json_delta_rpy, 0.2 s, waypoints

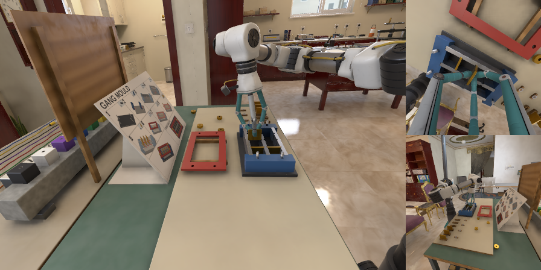R 379 -353 91, -15 7 -99, -24 -97 -3, 1, tips 0 -10 199, 4 4 198, -3 4 199. Base. Camera 605 230 417, -8 -88 -47, -99 12 -6

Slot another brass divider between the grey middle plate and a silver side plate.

{"arm": {"position": {"x": -0.8, "y": 1.8, "z": -0.9}, "grip": 0.07, "thumb": {"thumb_x": 0.0, "thumb_y": 16.3, "thumb_z": -6.2}, "index": {"index_x": -17.6, "index_y": -11.4, "index_z": -9.0}, "middle": {"middle_x": 17.6, "middle_y": -12.4, "middle_z": -9.8}}}
